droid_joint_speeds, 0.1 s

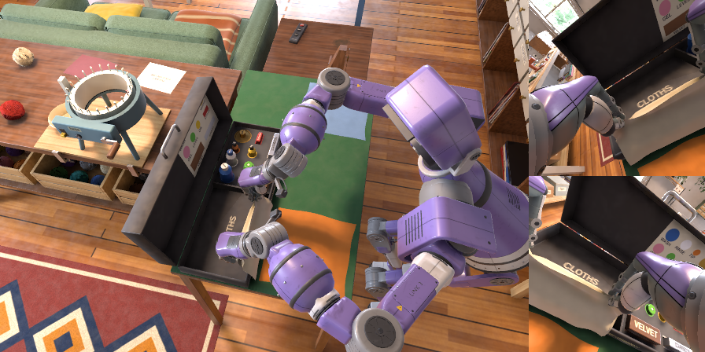R joints 133 11 -91 90 -121 84 -94, 594 67 109, 2 4 -100, 100 -7 1, 0, tips 16 33 123, 21 45 124, 4 42 123, -12 47 122. L joints -35 121 74 103 75 -58 46, 606 245 110, 0 -5 -100, -100 7 -1, 0, tips 15 -37 123, 22 -47 125, 3 -45 124, -12 -47 122. Torso joints 271. Base. Camera 417 606 1096, 13 -53 -84, -98 -18 -4

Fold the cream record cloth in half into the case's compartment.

[-0.07, -0.04, -0.05, -0.16, -0.07, -0.12, -0.07, 1.00, 0.000, 0.000, 0.000, 0.000, 0.000, 0.000, 0.000, 0.000, 0.000, 0.000, 0.000, 0.000, -0.19, 0.09, 0.09, -0.19, -0.05, 0.08, -0.06, 1.00, 0.000, 0.000, 0.000, 0.000, 0.000, 0.000, 0.000, 0.000, 0.000, 0.000, 0.000, 0.000, -0.007, 0.000, 0.000, 0.00]
